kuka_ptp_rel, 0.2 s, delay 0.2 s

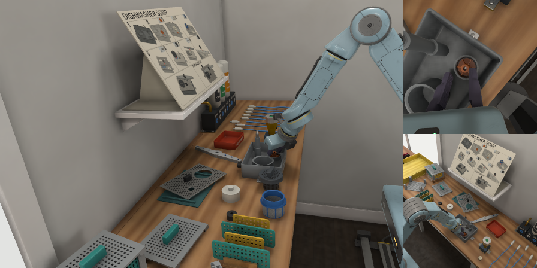R joints 28 30 20 124 -99 30 -70, 532 -158 51, 37 -38 -85, -71 -71 1, 33. Torso joints 453. Camera 408 931 572, 34 -86 -37, -94 -33 -9

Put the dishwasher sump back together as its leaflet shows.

PTP_REL {A1 -3.73, A2 -0.67, A3 2.12, A4 -2.05, A5 4.57, A6 4.08, A7 -2.96}
GRIP(32.8)
